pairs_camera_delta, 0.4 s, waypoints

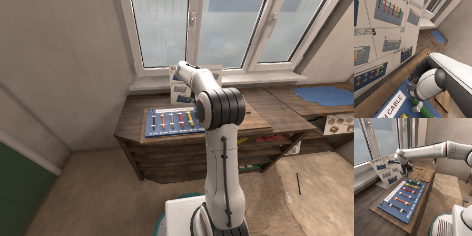R 151 -112 863, 1 75 67, 91 -28 30, 16, tips 20 48 176, 30 84 178, 5 87 178, -14 57 94, -30 56 85. Base. Head -7 42. Camera 578, 0 -74 -67

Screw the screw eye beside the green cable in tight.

position x=-3 y=+1 z=-4 rotation rx=-0.3 ry=-27.0 rz=-23.8 grip=+1 thumb thumb_x=+0 thumb_y=+0 thumb_z=+0 index index_x=+1 index_y=+1 index_z=+0 middle middle_x=+1 middle_y=+0 middle_z=-1 ring ring_x=+0 ring_y=+0 ring_z=+0 little little_x=+1 little_y=+0 little_z=+0 | base forward=+0 left=+0 turn_left=+0.0 | head pan=+0.0 tilt=-0.1
